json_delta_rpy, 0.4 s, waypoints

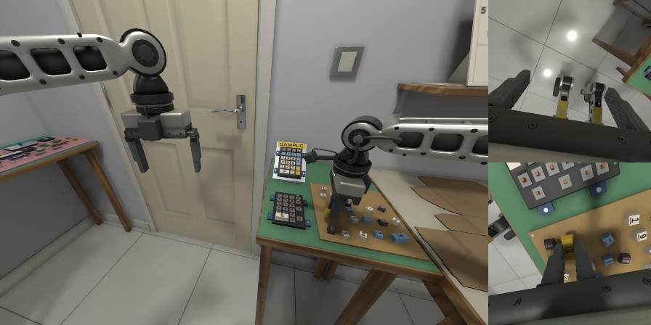R 441 -234 42, 0 0 -100, 94 -34 0, 15. L 447 164 172, 0 0 -100, 0 -100 0, 110. Base. Camera 131 0 355, 88 0 -48, 0 -100 0

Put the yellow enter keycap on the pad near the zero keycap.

{"right": {"position": {"x": 1.9, "y": 37.1, "z": 10.0}, "rotation": {"roll": -0.1, "pitch": 0.0, "yaw": 43.2}, "grip": 0.00}, "left": {"position": {"x": 0.0, "y": 0.1, "z": 0.0}}, "base": {"forward": 0.1, "left": 0.1, "turn_left": 0.0}}
